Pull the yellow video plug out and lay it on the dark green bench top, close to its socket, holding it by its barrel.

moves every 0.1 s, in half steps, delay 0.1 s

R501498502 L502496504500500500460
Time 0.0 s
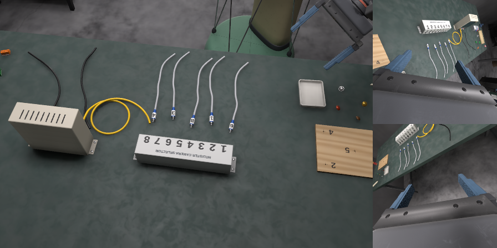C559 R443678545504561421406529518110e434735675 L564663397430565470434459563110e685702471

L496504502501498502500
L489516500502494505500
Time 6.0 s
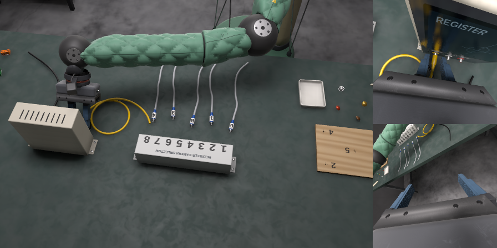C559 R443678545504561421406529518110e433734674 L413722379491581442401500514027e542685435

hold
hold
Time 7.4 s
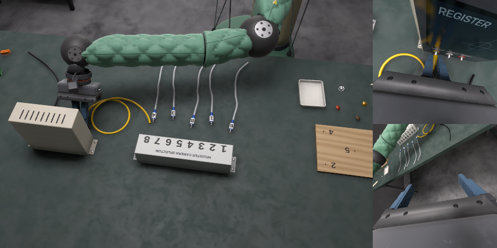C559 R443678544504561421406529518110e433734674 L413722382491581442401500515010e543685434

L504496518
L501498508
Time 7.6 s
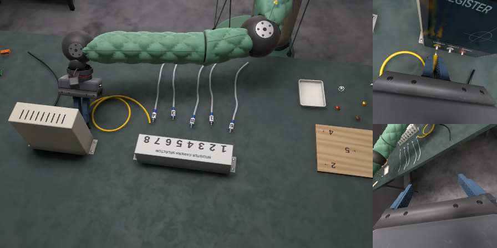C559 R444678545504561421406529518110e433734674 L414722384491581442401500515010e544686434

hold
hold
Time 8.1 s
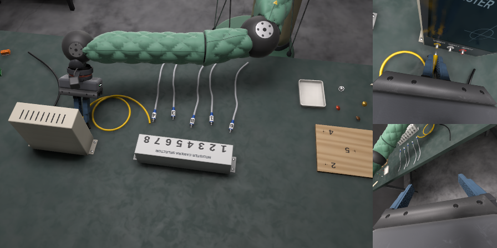C559 R443678545504561421406529518110e433734674 L414722385491581442401500515010e544686434

L502494504
hold
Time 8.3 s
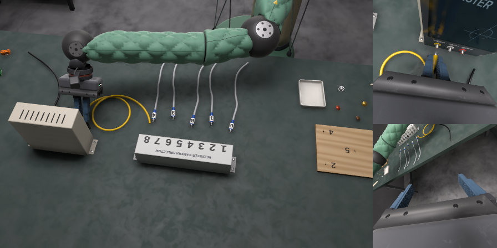C559 R443678545504561421406529518110e433734674 L414722385491581442401500515010e544686434

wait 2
L493496503500506500500
L483498505500516500500
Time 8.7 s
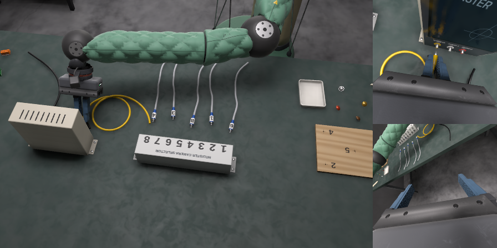C559 R443678545504561421406529518110e433734674 L414722385491581442401500515010e544686434

L472504510500526500500
L467510510500530500500
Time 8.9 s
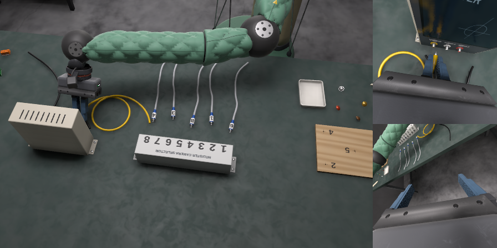C559 R443678545504561421406529518110e433734674 L411722385487581443402500522010e544686434

L471516509500530500500
L479518507500528500500
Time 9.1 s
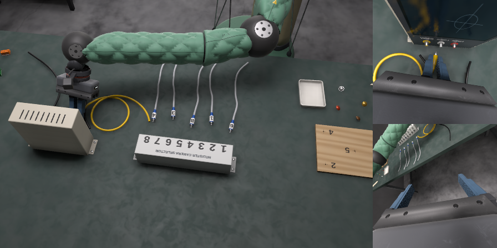C559 R443678545504561421406529518110e433734674 L408724386482581445405500532010e544686434

L490514507
L497508503499506503500
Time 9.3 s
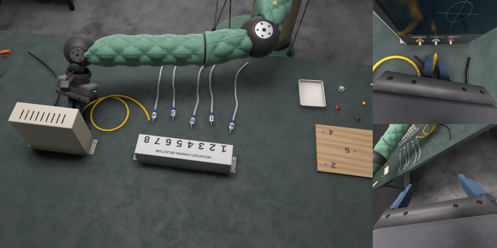C559 R443678545504561421406529518110e433734674 L406726387477581447409501541010e544686434

L499502503
hold
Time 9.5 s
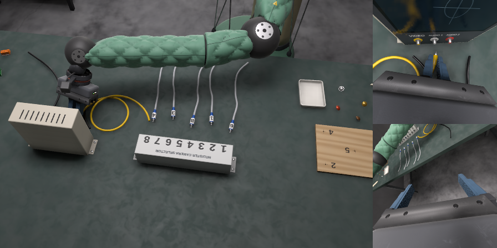C559 R443678545504561421406529518110e433734674 L405727387476581447409500542010e544687435

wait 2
R501498502
L501496502500500500520
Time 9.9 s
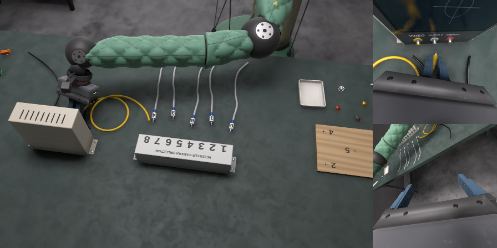C559 R443678545504561421406529518110e433734674 L405727387475581447409500542010e545687435

hold
hold
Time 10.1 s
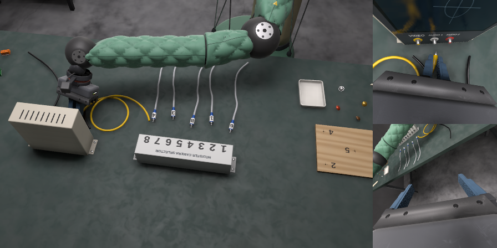C559 R443678545504561421406529518110e433734674 L405727387476581447409500542011e545687435

hold
L503494501
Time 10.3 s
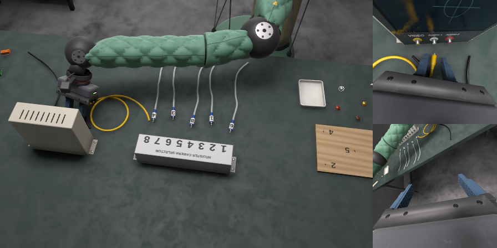C559 R443678545504561421406529518110e433734674 L405727387476581447409500542030e544687435

L503482503
L503464507
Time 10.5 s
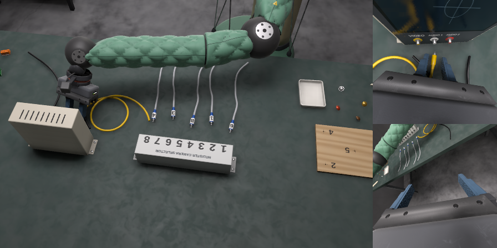C559 R443678545504561421406529518110e433734674 L405727387476581447409500542030e545687435

L502438519
L506418532
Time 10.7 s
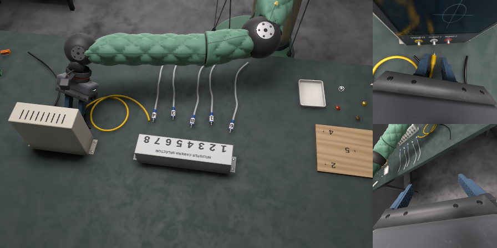C559 R443678544504561421406529518110e433734674 L406723388475581447409500542030e545686434

L509412551
L509422560
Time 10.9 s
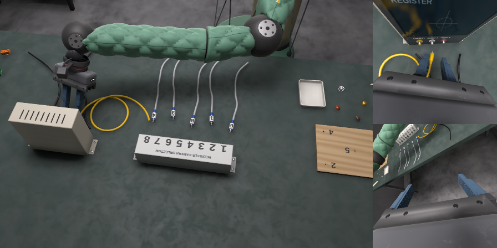C559 R443678545504561421406529518110e433734674 L406714391475581447409500542030e545684433

L507442556
L506462543
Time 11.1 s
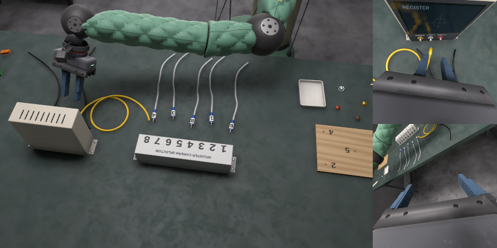C559 R443678545504561421406529518110e433734674 L407707398475581447409500542030e546681432

L504482524
hold
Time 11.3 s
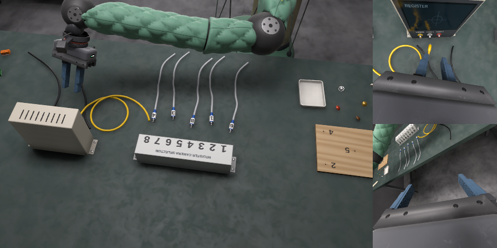C559 R443678545504561421406529518110e433734674 L408704401475581447409500542030e546681432

hold
hold
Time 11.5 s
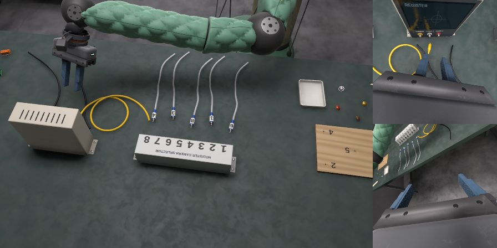C559 R443678545504561421406529518110e433734674 L408704402475581447409500542030e546680432

hold
hold
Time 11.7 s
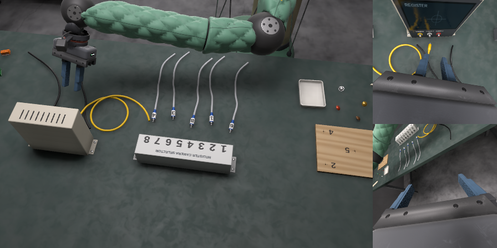C559 R443678545504561421406529518110e433734674 L408704402475581447409500542030e546680432

L501496502
hold
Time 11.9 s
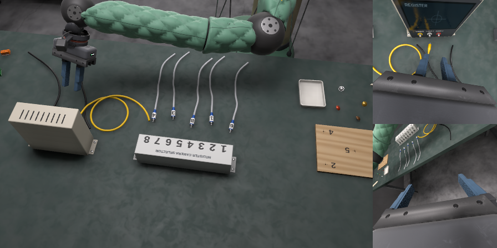C559 R443678545504561421406529518110e433734674 L408704402475581447409500542030e546680432

hold
hold
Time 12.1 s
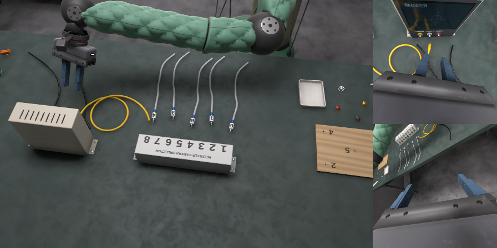C559 R443678545504561421406529518110e433734674 L408704402475581447409500542030e546680432

hold
hold
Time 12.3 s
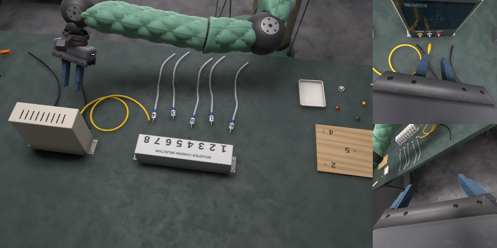C559 R443678545504561421406529518110e433734674 L407704402475581447409500542030e546680432

hold
hold
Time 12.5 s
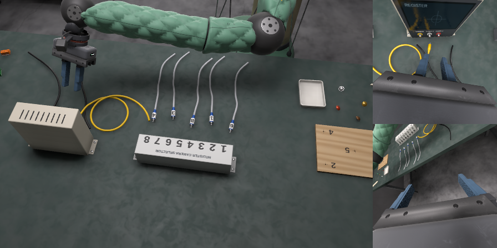C559 R443678545504561421406529518110e433734674 L408704402475581447409500542030e546680432

done
